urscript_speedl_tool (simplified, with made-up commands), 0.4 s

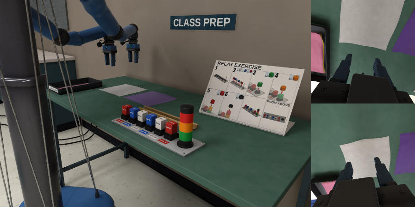R -162 238 1715, 0 100 0, 72 0 -69, 55. L -304 239 1568, 0 100 0, 72 0 -70, 54. Base. Camera 436, 0 31 95, 100 -1 0

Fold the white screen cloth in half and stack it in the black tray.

right: speedl(in_tool([0.000, 0.001, 0.093, 0.00, 0.00, 0.00]), a=5)
right: rq_move(107)
left: speedl(in_tool([0.000, 0.000, 0.092, 0.00, 0.00, 0.00]), a=5)
left: rq_move(107)
set_base([0.000, 0.000, 0.000])
